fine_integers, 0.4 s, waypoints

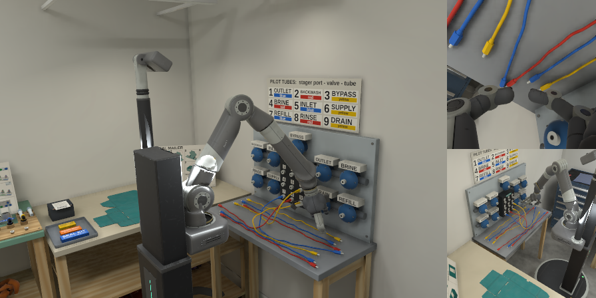R 560 -226 92, 24 -18 -96, 72 69 5, 21, tips 0 -23 158, 30 124 157, 0 21 160, -30 125 157. Base. Camera -611 -1155 810, 56 80 -23, 81 -58 -4
56039,-22595,9152,11310,26138,-1002,2056,0,-2327,15772,3034,12441,15691,0,2058,15992,-3034,12454,15709,0,0,0

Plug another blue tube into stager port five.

57553,-22157,6666,11627,26901,-646,2445,0,-2527,15773,3034,12510,15657,0,2258,15992,-3034,12489,15734,16,0,1
